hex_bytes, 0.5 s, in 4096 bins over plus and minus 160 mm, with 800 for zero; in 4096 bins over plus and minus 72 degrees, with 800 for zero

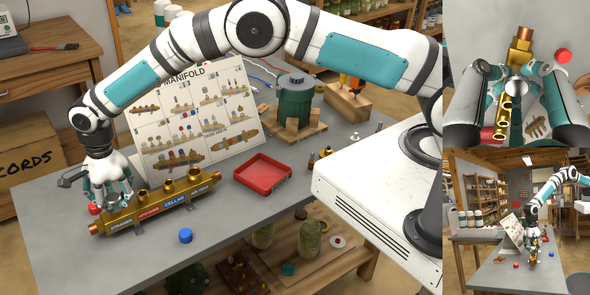R -290 672 716, 0 100 0, 15 0 99, 34, tips 0 -24 146, 24 -8 146, 14 21 146, -14 20 146, -24 -7 146. Base. Camera 783, -2 59 81, 100 4 0

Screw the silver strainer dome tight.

8038008048067FEB91E1480080080080A8128018008008007F37F17FD7F97EE80A800800800
